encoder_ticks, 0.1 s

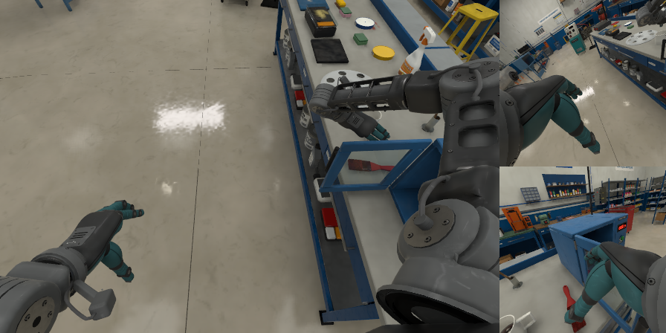R joints 20 92 -57 83 -112 106 26, 184 -755 1183, -27 -63 -72, -95 29 11, 96, tips 15 -17 120, 21 111 122, 4 111 123, -12 111 120. L joints 41 13 -39 117 44 -91 14, 457 -42 1338, -1 -14 -99, -64 76 -9, 96, tips 15 12 123, 21 -106 124, 4 -106 125, -13 -107 122. Torso joints 643. Base. Camera 200 -58 1795, 31 -46 -83, -82 -57 0
2278,3091,1403,2998,775,3259,2341,96,15,-17,120,21,111,122,4,111,123,-12,111,120,2515,2200,1603,3383,2552,1010,2206,96,15,12,123,21,-106,124,4,-106,125,-13,-107,122,643,0,0,2048

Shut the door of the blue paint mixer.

2259,3105,1386,3069,792,3277,2437,96,15,-17,120,21,111,122,4,111,123,-13,111,120,2514,2201,1603,3383,2552,1009,2206,96,15,12,123,21,-106,124,4,-106,125,-13,-107,122,643,0,0,2048
